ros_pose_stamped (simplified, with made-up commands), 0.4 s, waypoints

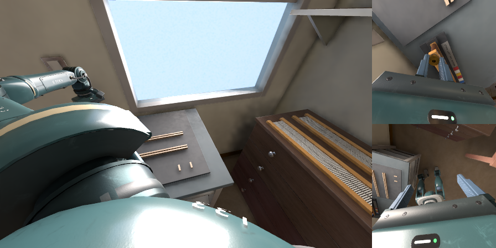R 390 -145 473, 0 0 -100, 0 -100 0, 110. L 101 744 152, -1 0 -100, -95 -30 1, 24. Base. Head 47 42. Camera 86 61 550, 51 54 -67, 73 -68 0
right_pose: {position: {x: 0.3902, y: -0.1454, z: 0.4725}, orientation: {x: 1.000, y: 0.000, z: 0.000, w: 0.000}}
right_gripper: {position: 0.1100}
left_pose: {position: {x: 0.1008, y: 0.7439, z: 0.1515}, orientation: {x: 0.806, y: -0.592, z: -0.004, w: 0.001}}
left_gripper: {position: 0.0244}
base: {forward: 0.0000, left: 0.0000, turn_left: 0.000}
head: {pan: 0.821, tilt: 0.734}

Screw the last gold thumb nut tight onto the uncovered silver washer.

right_pose: {position: {x: 0.3903, y: -0.1455, z: 0.4725}, orientation: {x: 1.000, y: 0.000, z: 0.000, w: 0.000}}
left_pose: {position: {x: 0.1001, y: 0.7433, z: 0.1514}, orientation: {x: 0.472, y: -0.882, z: -0.003, w: 0.004}}
left_gripper: {position: 0.0184}
